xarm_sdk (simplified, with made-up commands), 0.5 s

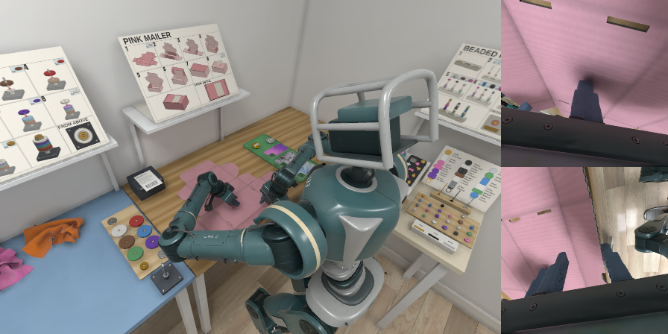R 319 -16 852, 28 2 -96, -96 -8 -28, 51. L 437 56 819, -20 -54 -82, 98 -4 -21, 0. Base. Camera -138 529 1663, 55 -52 -65, -65 -76 5
right.set_servo_cartesian([319.3, -16.2, 852.3, -163.9, 0.0, -85.4])
right.set_gripper_position(393)
left.set_servo_cartesian([437.1, 56.0, 818.8, -165.7, 32.6, 95.2])
left.set_gripper_position(0)
base.move(0.0, 0.0, 0.0)

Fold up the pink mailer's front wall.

right.set_servo_cartesian([380.4, -10.3, 867.9, -182.6, 0.2, -86.0])
right.set_gripper_position(383)
left.set_servo_cartesian([433.2, 55.1, 813.7, -164.8, 32.3, 95.4])
base.move(0.1, 0.1, 0.0)
